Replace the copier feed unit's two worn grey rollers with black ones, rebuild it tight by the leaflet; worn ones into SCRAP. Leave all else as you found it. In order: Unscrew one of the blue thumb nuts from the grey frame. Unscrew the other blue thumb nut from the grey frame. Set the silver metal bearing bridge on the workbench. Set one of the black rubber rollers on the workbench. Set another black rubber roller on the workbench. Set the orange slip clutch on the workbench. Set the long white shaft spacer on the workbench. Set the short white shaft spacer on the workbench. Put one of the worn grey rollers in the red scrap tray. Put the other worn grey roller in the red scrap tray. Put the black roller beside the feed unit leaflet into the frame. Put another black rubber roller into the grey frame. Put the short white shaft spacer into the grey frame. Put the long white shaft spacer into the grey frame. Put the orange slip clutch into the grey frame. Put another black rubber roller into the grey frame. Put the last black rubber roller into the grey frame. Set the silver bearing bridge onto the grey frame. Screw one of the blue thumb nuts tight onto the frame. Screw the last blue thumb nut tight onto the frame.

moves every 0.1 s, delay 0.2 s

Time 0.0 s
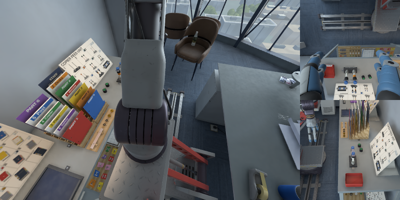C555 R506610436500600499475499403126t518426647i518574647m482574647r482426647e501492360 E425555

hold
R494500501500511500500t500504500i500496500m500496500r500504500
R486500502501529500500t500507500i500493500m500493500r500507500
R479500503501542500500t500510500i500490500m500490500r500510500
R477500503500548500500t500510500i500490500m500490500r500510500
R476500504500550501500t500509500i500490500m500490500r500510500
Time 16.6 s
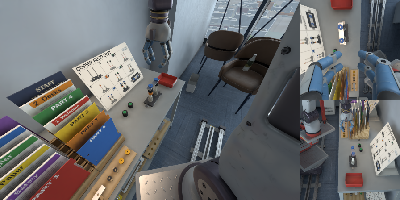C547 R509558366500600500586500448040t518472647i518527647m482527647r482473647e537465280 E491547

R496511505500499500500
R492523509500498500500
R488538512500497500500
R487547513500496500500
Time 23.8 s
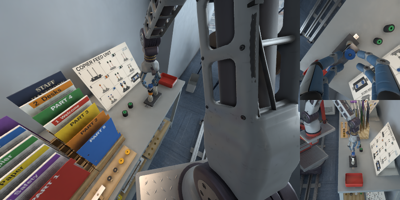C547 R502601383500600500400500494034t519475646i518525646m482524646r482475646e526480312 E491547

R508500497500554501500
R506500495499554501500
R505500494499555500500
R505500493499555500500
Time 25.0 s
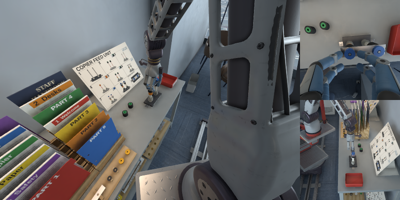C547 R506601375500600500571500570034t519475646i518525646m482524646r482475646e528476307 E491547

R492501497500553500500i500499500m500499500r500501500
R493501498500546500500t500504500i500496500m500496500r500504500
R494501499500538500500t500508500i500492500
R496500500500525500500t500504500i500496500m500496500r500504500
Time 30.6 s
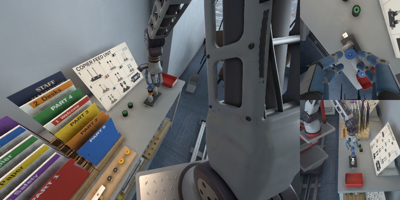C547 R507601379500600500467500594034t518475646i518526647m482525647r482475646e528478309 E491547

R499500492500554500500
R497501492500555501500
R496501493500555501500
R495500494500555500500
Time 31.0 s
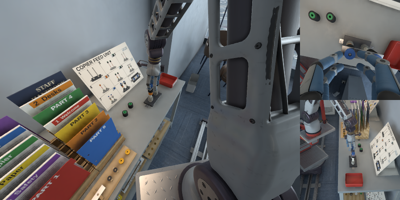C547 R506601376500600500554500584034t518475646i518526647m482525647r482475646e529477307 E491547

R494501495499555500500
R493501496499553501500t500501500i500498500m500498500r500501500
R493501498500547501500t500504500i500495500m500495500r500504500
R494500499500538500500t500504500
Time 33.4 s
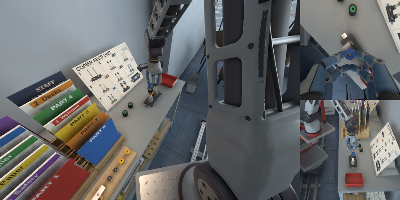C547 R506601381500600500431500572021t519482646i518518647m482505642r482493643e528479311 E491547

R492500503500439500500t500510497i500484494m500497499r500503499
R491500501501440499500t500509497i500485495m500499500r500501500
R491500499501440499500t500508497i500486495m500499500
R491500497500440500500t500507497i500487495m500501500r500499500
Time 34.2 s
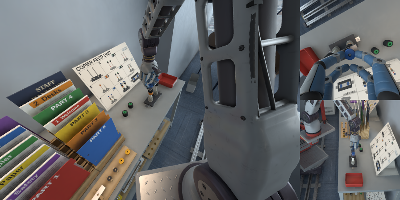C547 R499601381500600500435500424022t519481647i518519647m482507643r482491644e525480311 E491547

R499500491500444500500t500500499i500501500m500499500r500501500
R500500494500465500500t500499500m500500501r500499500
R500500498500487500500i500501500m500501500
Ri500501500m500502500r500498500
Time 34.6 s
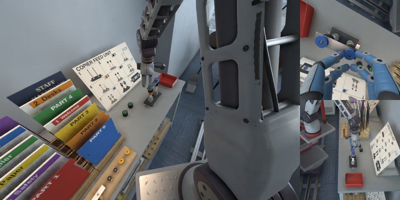C547 R498601378500600500505500400025t519479647i518520647m482507644r482491644e525478309 E491547

Rt500498500i500503500m500503500r500497500
Rt500493499i500507499m500511501r500490501
Rt500493500i500505500m500514503r500488502
Rt500497500i500502500m500513502r500489502
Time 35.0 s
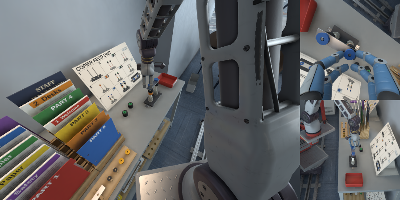C547 R498601378500600500505500400034t519475646i518524647m482513644r482485644e525478309 E491547

R500500501500504500500t500501500m500509502r500493502
R501499504500523500500
R502498507500545500500m500503501r500498501
R503499508500556500500t500501500
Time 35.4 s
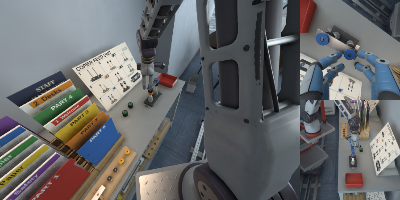C547 R498601379500600500491500400035t519474646i518525647m482523646r482476646e525479309 E491547

R504500507500558500500
R506500506500558501500
R507500505500558501500
R508500504499558501500
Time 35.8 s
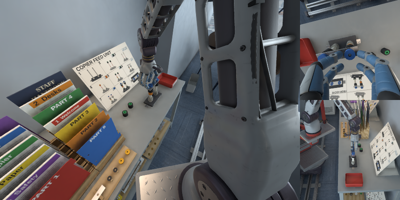C547 R500601382500600500420500440034t519475646i518525647m482525647r482476647e525479311 E491547

R508500502499558500500
R509500500500559500500
R509500497500559500500
R508500496500558501500
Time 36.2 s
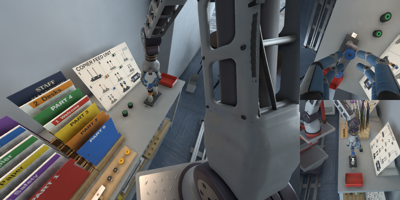C547 R504601382500600500402500522034t519475646i518525647m482525647r482476647e527479311 E491547

R506500494500558501500
R505500493500558500500
R504500492499558500500
R502500491499558501500
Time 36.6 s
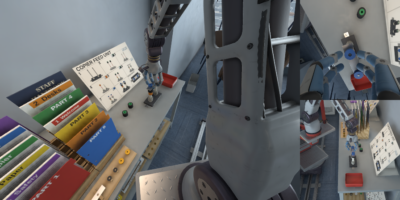C547 R506601380500600500453500588034t519475646i518525647m482525647r482476647e528478310 E491547

R501500491500558501500
R499500492500558500500
R497500492500558500500
R494500493500558501500
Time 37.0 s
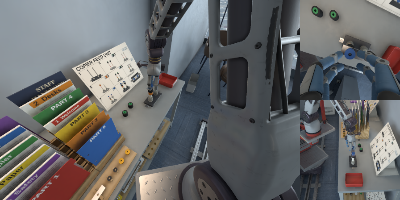C547 R507601377500600500536500593034t519475646i518525647m482525647r482476647e529477307 E491547

R493501494500559501500
R492501495499559501500
R492501497499557500500t500501500i500498500m500498500r500502500
R493501499500549500500t500505500i500495500m500495500r500505500
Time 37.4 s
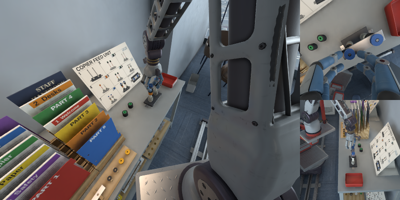C547 R504601374500600500594500533034t519475646i518525647m482525647r482476647e528476306 E491547

R494501500500538500500i500495500
R496499500500524501500t500505500i500495500m500495500r500505500
R498500501500513500500i500495499m500495499r500505499
R500500500500505500500t500511496i500483493m500483493r500517493
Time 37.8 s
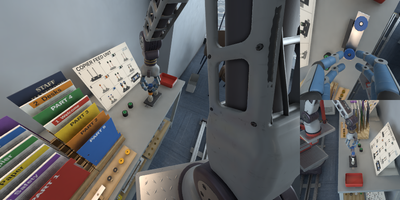C547 R501601374500600500597500475025t519480647i518520647m482519647r482481647e526476306 E491547

Rt500519491i500473487m500473487r500527487
Rt500518492m500478489r500522489
Rt500518493i500476490m500487495r500513495
Rt500516494i500478491m500491496r500509496
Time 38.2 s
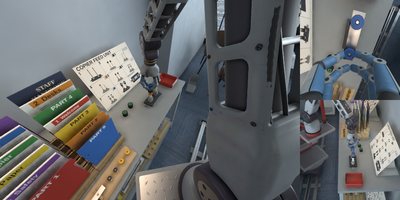C547 R501601374500600500596500473020t519481646i518517646m482506642r482495642e526476306 E491547

Rt500515494i500479492m500492497r500508497
R502499500500488500500t500513496i500482494m500494498r500506498
R505499500500466500500t500511496i500485495m500497499r500503499
R508499501500450499500t500510497i500486496m500498500r500502500
R509500502501444499500t500508497i500489496m500501500r500499500
R508500503501444500500t500506498i500492497m500503501r500497501
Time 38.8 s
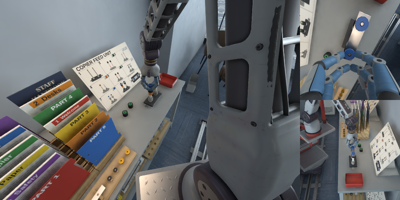C547 R503601374500600500600500505021t519481646i518518646m482506642r482494642e527476306 E491547

R507500505500444500500t500505499i500494498m500505502r500495502
R506500507500444499500t500504499i500495498m500505502r500495502
R504500507500444499500
R502500508500443500500
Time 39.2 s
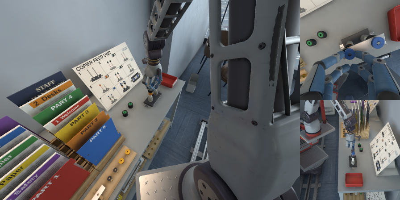C547 R506601376500600500556500583022t519480647i518518646m482511644r482490644e528477307 E491547

R501500509500443500500
R500500508501444500500i500493498
R498500508501444499500i500492498m500499500r500501500
R496500507500444499500t500505499
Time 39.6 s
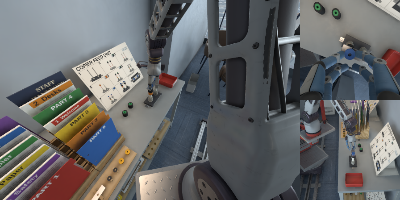C547 R507601379500600500486500599022t519481647i518519646m482512645r482488645e529478309 E491547

R494500506500443499500
R493500505500443500500t500504499i500493498
R492500503500444500500t500503499i500494498m500501500r500499500
R492500502500444500500t500502499i500495499m500503501r500497501
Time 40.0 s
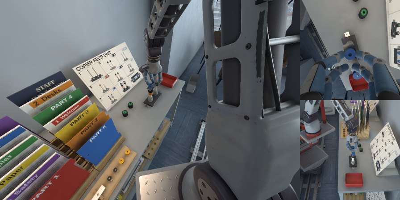C547 R505601382500600500417500556022t519482647i518519647m482512645r482489645e527479311 E491547

R491500500501444500500i500496499
R491500498501444499500t499501499m500503501r500497501
R492500496501443499500
R493500495500443500500t500504499i500494498m500499499r500501499
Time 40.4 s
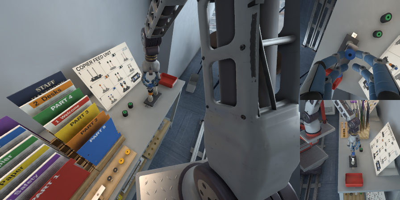C547 R501601382500600500405500468023t519481647i518519647m482514646r482486646e526480311 E491547

R494500494500444500500t500506498i500490497m500495498r500505498
R496499495500456500500t500509497i500487496m500491497r500509497
R498497498500478500500i500487495r500508497
R500497499i500488496m500496498r500504498
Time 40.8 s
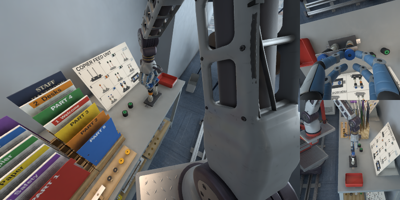C547 R499601380500600500455500411022t518481646i518518647m482511644r482490644e525479310 E491547

Rt500507498i500490497m500501500r500499500
Rt500505498i500493498m500504501r500496501
Rt500504499i500494498m500505502r500495502
Ri500494498
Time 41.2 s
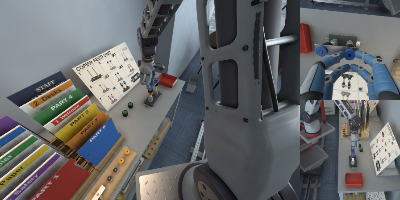C547 R498600380500600500459500409022t518481646i518518647m482508643r482492643e525479310 E491547

R500497501t500506498i500492497m500501500r500500501
R500493500m500498499r500502499
R505486499500509500500r500502499
R513478497500525500500
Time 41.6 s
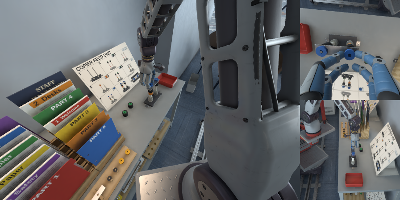C547 R498599380500600500459500409022t518481647i518518646m482512644r482489645e525478309 E491547

R523479492500539500500t500507498i500491497r500501500
R532490487500546500500i500490497m500498500
R535507486499549500500r500501500
R531523487499550500500i500491497m500499500
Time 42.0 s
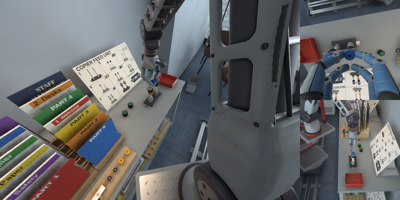C547 R506592378500600500426500433022t518481646i518518646m482510644r482491644e531474303 E491547

R525534490500550500500t500506498i500492497m500501500r500499500
R521539492500550500500t500505499i500493498m500503501r500497501
R517541493500550500500t500504499i500495499m500504501r500496501
R514542494500549500500m500504501
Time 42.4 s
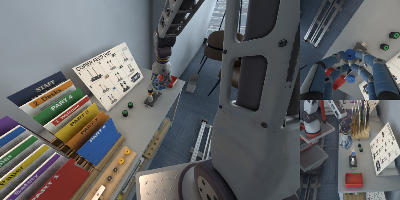C547 R518602373500600500400500500022t518481647i518519646m482509644r482491644e534475306 E491547

R511542494500549500500t500504499m500503501
R509543493500550501500t500503499
R506540493500547501500t500504498i500493498m500500501
R504535494500541500500m500499500r500501500
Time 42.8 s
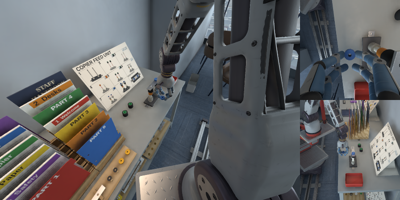C547 R524620370500600500426500567023t518481647i518519647m482513645r482487645e534482316 E491547

R503527496500529500500
R501517498500514500500t500506498i499490497m500496498r500504499
R500509499t500503499i500495498m500498499r500501499
R500505500t500500501i500501500m500501500r500499500
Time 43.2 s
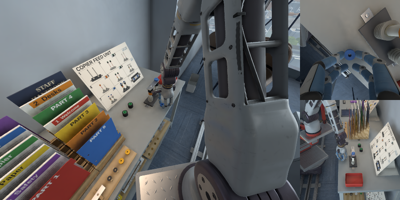C547 R525634367500600500470500595022t518481646i518519647m482512645r482489645e533488324 E491547

Rt500499500m500503501r500497500
R500501500t500499500i500501500m500504501r500497501
Ri500501500m500503501r500497501
Rt500498500i500502500m500503501r500497501
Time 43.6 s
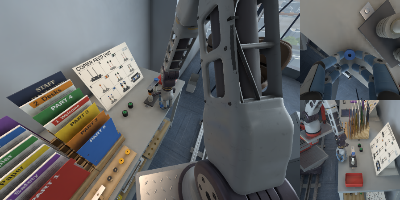C547 R525636368500600500470500595024t518480647i518520647m482512645r482488644e533488325 E491547

Rt500494500i500506500m500506500r500494500
Rt500489500i500510500m500512501r500488501
Rt500489500i500511500m500511501r500489501
Rt500491500i500509500m500509501r500491501
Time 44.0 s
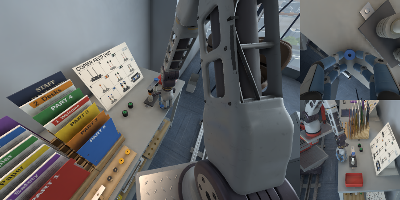C547 R525636367500600500470500595037t518473646i518525646m482521646r482479645e533488325 E491547

Rt500494500i500506500r500495501
hold
Rt500503500i500498500
Ri500496500
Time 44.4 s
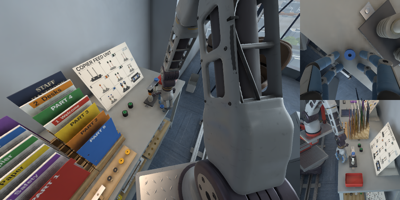C547 R525636367500600500470500595051t518465646i518532646m482527646r482474646e533488325 E491547

Rt500504500
Rt500501500i500499500m500499500r500500501
R500498500t500507499i500490498m500489498r500510498
R500491500t500514496i500480494m500480494r500519494
R500481500500506500500t500501500i500501500m500503500r500497500
